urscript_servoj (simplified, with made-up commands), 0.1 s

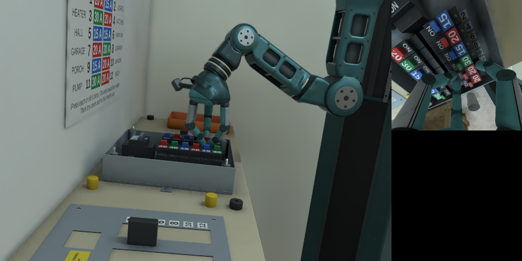R joints 35 -7 127 15 -85 158, 335 -151 73, -4 -1 -100, -99 17 4, 30, tips 0 -8 151, 44 26 154, -8 5 151. Torso joints 763. Base. Camera 901 513 300, -61 -76 -23, -79 60 10
servoj([0.6154, -0.1165, 2.2199, 0.2604, -1.4918, 2.7496])
rq_move(204)
set_thumb([0.000, -0.008, 0.151])
set_index([0.044, 0.026, 0.154])
set_middle([-0.008, 0.005, 0.151])
set_torso([0.763])
set_base([0.000, 0.000, 0.0000])

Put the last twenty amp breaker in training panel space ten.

servoj([0.6161, -0.1139, 2.2226, 0.2573, -1.4986, 2.7486])
rq_move(192)
set_thumb([0.000, -0.002, 0.151])
set_index([0.063, 0.036, 0.152])
set_middle([-0.004, 0.002, 0.151])
set_base([0.000, 0.000, 0.0001])
